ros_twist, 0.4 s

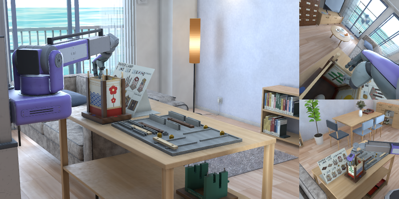R 577 561 1014, -2 0 -100, -12 99 1, 20, tips 15 30 122, 23 65 123, 7 65 123, -8 32 78, -18 32 70. Base. Camera -508 -1671 1399, 53 82 -21, 84 -54 -1

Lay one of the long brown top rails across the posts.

twist: {linear: {x: 0.023, y: -0.104, z: 0.093}, angular: {x: 0.00, y: 0.00, z: -0.42}}
gripper: {position: 0.034}
thumb: {thumb_x: 0.000, thumb_y: -0.008, thumb_z: 0.000}
index: {index_x: 0.000, index_y: 0.010, index_z: 0.001}
middle: {middle_x: -0.002, middle_y: 0.008, middle_z: 0.000}
ring: {ring_x: 0.000, ring_y: 0.000, ring_z: 0.000}
little: {little_x: 0.000, little_y: 0.000, little_z: 0.000}
cmd_vel: {linear: {x: 0.000, y: 0.000}, angular: {z: 0.000}}
